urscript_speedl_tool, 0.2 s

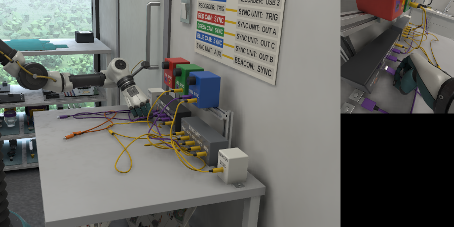R -59 487 1399, 40 91 9, 35 -5 -94, 0, tips 17 37 106, 19 52 108, 7 45 62, -10 43 56, -22 42 51. Base. Camera 494, 1 31 95, 100 -3 0

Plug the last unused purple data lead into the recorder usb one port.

speedl(in_tool([0.016, -0.002, 0.005, 0.00, 0.00, 0.00]), a=5)
rq_move(254)
set_thumb([0.000, 0.000, 0.000])
set_index([0.000, 0.000, 0.000])
set_middle([0.000, 0.000, 0.000])
set_ring([0.000, 0.000, 0.000])
set_little([0.000, 0.000, 0.000])
set_base([0.000, 0.000, 0.00])
